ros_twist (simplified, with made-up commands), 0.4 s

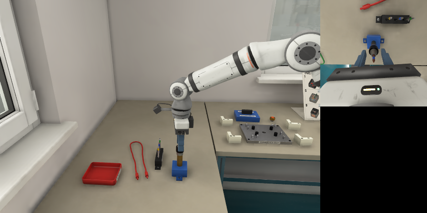R 699 0 133, 0 0 -100, 45 -89 0, 44. Camera 424 706 603, 42 -82 -38, -89 -45 -2

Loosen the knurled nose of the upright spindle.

twist: {linear: {x: 0.001, y: -0.001, z: -0.042}, angular: {x: 0.00, y: 0.01, z: 0.00}}
gripper: {position: 0.004}
